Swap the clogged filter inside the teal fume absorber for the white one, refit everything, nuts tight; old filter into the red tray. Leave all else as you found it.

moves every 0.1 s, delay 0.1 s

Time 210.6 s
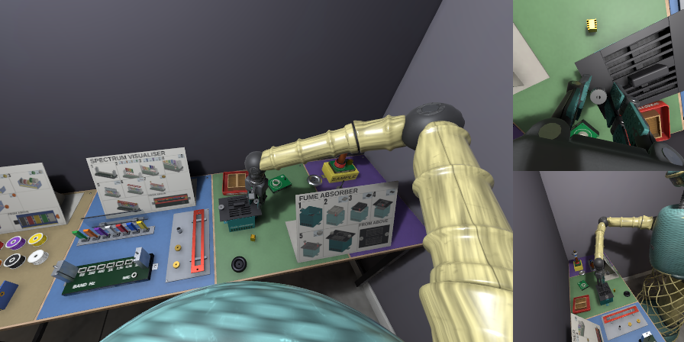C546 R503682379500600500409500541036e607568352 E506546

R500499500500449500500e500502500
R500499500500449500500
R500500500500450500500e500498500
R499500500500450500500e500500500
R499500500500449500500e500499500
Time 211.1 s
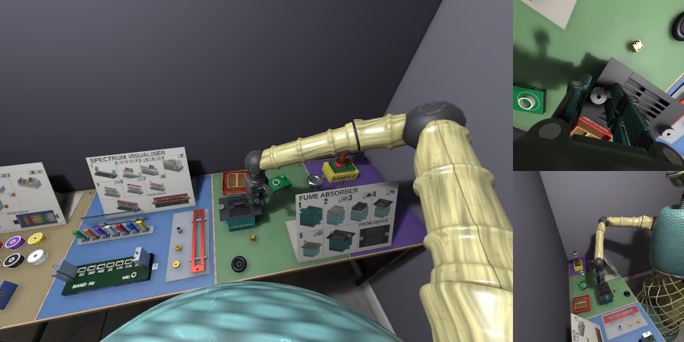C546 R504681379500600500415500447036e607567352 E506546

R500499500500449500500e500499500
R500499500500449500500e500500500
R500500500500449500500e500499500
R500500499500449500500e500500500
R500499500500450500500
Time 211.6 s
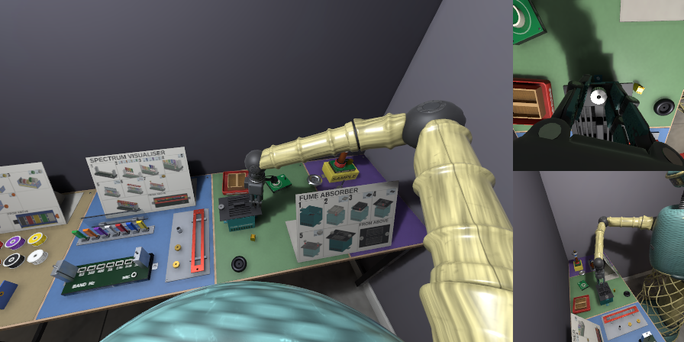C546 R504681379500600499497499400036e606567352 E506546

R500500500500449500500e500498500
R499500500500449501500e500500500
R499500499500449501500e500500500
R500499500501450500500e500500500
R500500500501450500500e500501500
